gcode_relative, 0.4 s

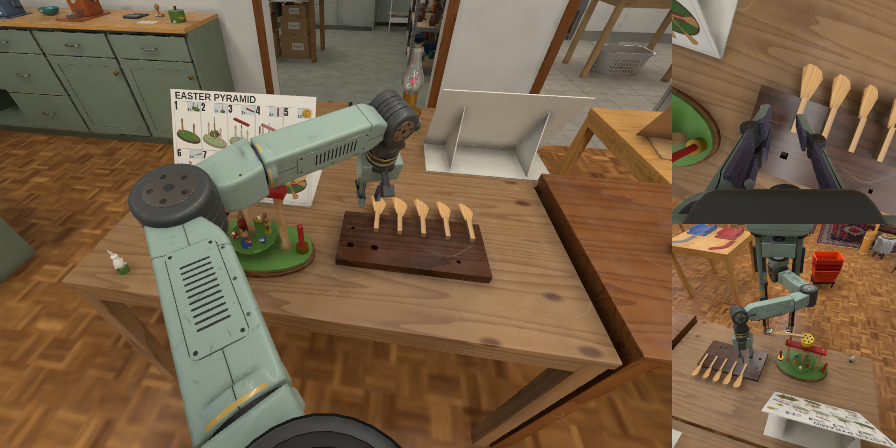R 810 -148 125, 32 3 -95, 7 -100 -1, 30. Base. Camera 238 -8 591, 72 -7 -69, -10 -99 0

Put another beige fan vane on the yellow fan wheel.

G91 G1 X-3.6 Y-20.4 Z-31.5 A-0.1 B-1.0 C-14.9 S30.4
